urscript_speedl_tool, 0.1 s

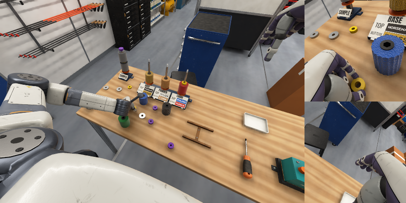R 361 191 373, 0 100 0, 43 0 90, 96, tips 15 -12 123, 21 106 124, 4 106 125, -13 107 122, -28 104 102. L -119 630 463, 30 94 16, 48 0 -88, 13, tips 15 -27 125, 15 -65 125, 6 -44 71, -10 -41 64, -21 -39 57. Base. Head 25 51. Camera 646, 0 78 63, 100 0 0

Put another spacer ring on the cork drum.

speedl(in_tool([0.000, 0.000, 0.000, 0.00, 0.00, 0.00]), a=5) # right
rq_move(0) # right
set_thumb([0.000, 0.000, 0.000]) # right
set_index([0.000, 0.000, 0.000]) # right
set_middle([0.000, 0.000, 0.000]) # right
set_ring([0.000, 0.000, 0.000]) # right
set_little([0.000, 0.000, 0.000]) # right
speedl(in_tool([0.045, 0.001, -0.098, 0.00, 0.00, 0.00]), a=5) # left
rq_move(254) # left
set_thumb([0.003, 0.031, 0.009]) # left
set_index([0.000, -0.030, 0.009]) # left
set_middle([0.000, 0.000, -0.010]) # left
set_ring([0.000, 0.000, 0.000]) # left
set_little([0.000, -0.005, -0.011]) # left
set_base([0.000, 0.000, 0.00])
set_head([0.00, 0.00])
